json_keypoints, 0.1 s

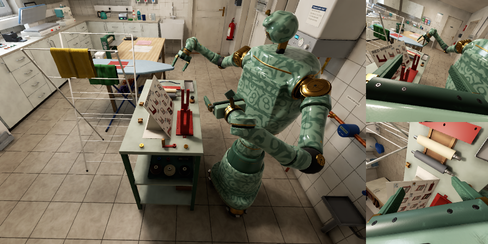R 322 -647 280, 53 -2 -85, -84 -18 -51, 110. L 438 103 456, -21 -98 -7, -97 20 9, 110. Base. Camera 832 614 834, -31 -70 -64, -92 39 2
{"right": {"points": [258.5, -644.4, 381.7, 376.2, -635.4, 313.1, 267.1, -658.3, 246.2]}, "left": {"points": [463.4, 219.6, 464.6, 374.9, 115.8, 462.4, 501.6, 89.4, 450.2]}, "base": [0.0, 0.0, 0.000]}

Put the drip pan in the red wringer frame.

{"right": {"points": [240.4, -677.8, 354.9, 348.9, -677.8, 272.1, 230.5, -684.8, 219.0]}, "left": {"points": [463.5, 219.7, 464.4, 375.1, 115.8, 462.1, 501.8, 89.5, 449.9]}, "base": [0.3, 0.1, 0.000]}
